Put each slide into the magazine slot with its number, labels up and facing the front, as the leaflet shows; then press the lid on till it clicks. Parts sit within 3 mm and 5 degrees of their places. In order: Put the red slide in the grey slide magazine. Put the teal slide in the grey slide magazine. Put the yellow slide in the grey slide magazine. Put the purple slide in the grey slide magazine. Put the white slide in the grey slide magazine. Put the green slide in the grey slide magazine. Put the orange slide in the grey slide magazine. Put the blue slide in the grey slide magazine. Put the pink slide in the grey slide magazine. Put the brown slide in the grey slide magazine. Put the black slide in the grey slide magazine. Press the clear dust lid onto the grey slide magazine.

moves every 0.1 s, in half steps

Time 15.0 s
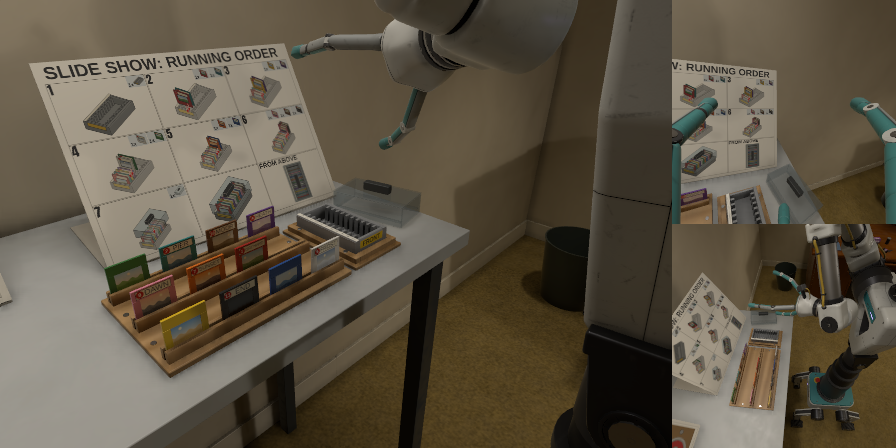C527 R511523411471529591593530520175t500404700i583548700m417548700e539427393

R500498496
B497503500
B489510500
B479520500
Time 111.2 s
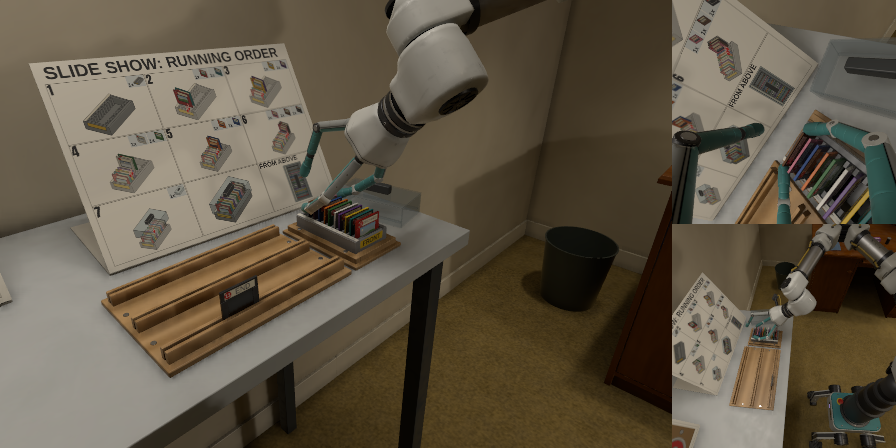C527 R493569421448569551549573452056t500466700i530517699m470517700e607481412

Rt500496500i501502500m500501499
Ri501502500m500502499
Ri501502500m499502500
Ri502501500
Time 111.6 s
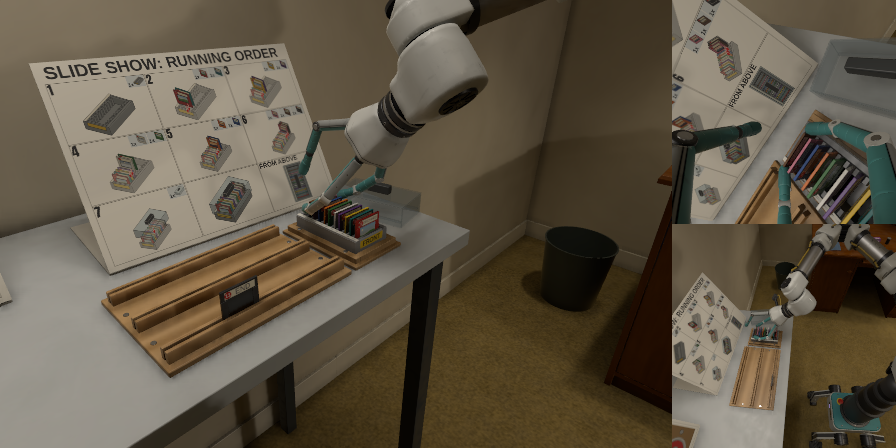C527 R493569421448569551549572452061t500462700i531519699m469519699e607481412

Rm498501500
Rm498500500
hold
hold
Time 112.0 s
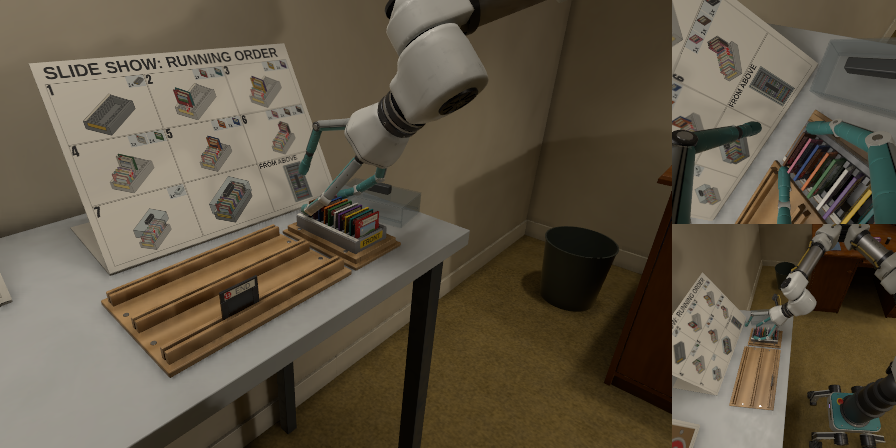C527 R493569421448569551549572452063t500462700i533519699m467519699e607481412

R500474498e512486496
R498450492e516478495
R491440462e494466492
R482448427498500500500
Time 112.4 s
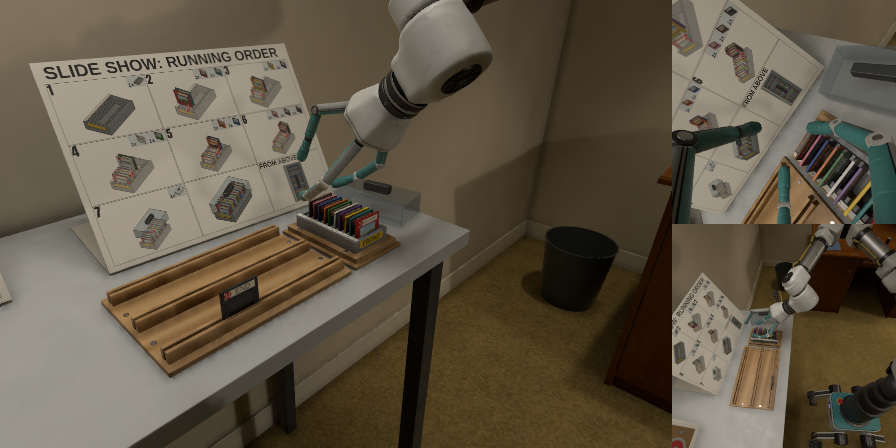C527 R493562417448569551549573452063t500462700i533519699m467519699e607478411

R473468397498500498500
R468484381e410472493
R468494373498500496500e394472489
R468498371e385478482
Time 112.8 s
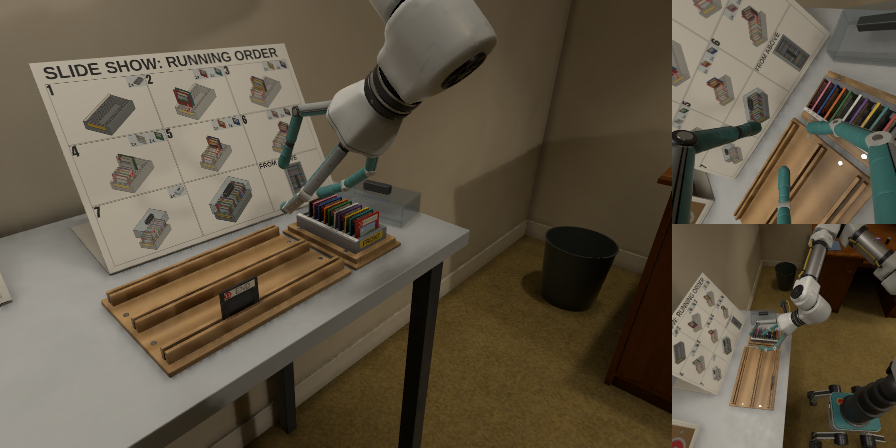C527 R487559397449570550550571451063t500462700i533519699m467519699e592472409

R470500369496502498500e383484476
R470498371496502498500e381484468
R470498371e379486460
R468498371498500498500e378492452
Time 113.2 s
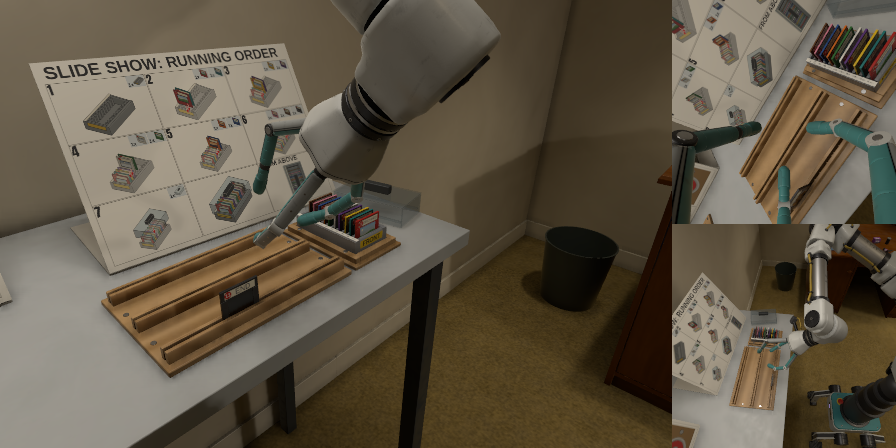C527 R482559375450572549551570449063t500462700i533519699m467519699e569468404

R470500373498500496500e382500448
R470502385e392502444
R473514419498500498500e421512459
R479528455e453518478
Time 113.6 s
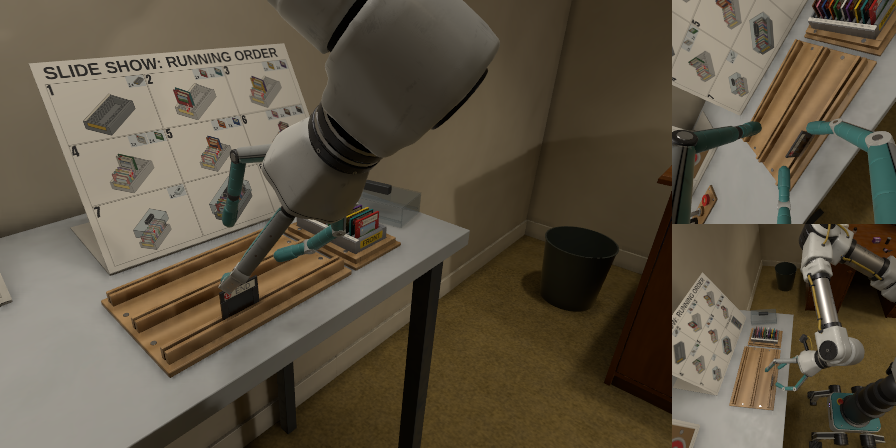C527 R477561357452573548552568448063t500462700i533519699m467519699e549468394

R486524486e482516495
Re496512502
R500502498
hold
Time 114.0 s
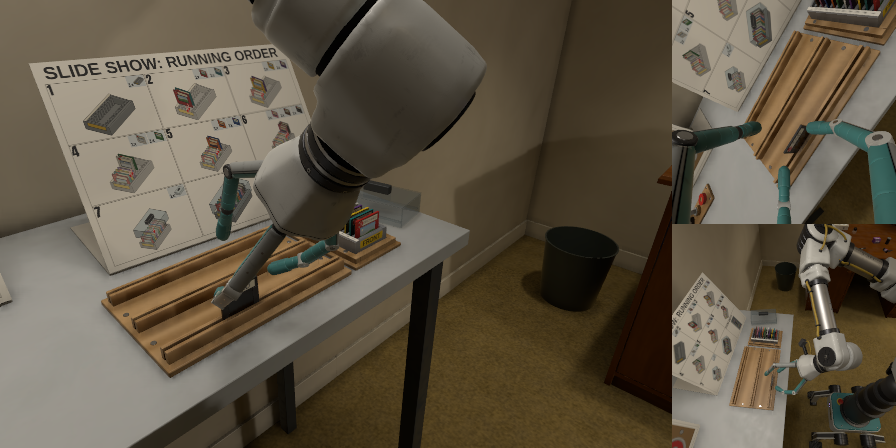C527 R476564357452573548552568448063t500462700i533519699m467519699e546471393

hold
R488504510
R477512519
R475518521
